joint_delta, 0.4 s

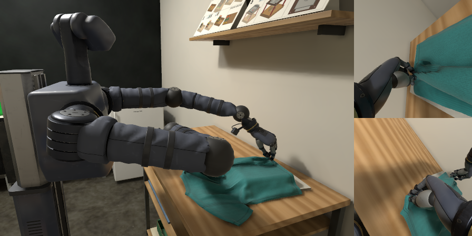R joints 80 14 -99 114 40 -71 74, 427 93 842, 2 1 -100, 81 58 2, 0, tips 14 43 125, 22 51 126, 1 50 125, -13 47 122, -27 49 109. L joints 90 11 -108 42 105 -35 -30, 775 67 875, 27 15 -95, -60 80 -5, 0, tips 17 -53 122, 21 -66 125, 5 -39 121, -13 -49 122, -28 -51 109. Torso joints 629. Base. Camera 204 -758 1300, 19 95 -26, 98 -20 -1

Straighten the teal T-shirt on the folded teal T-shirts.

R518507519518526484495500t507541476i497475487m503489494r500500500l500500500 L514495510493500480500500t504470481i499523492m500503498r500500500l500500500 B500500500
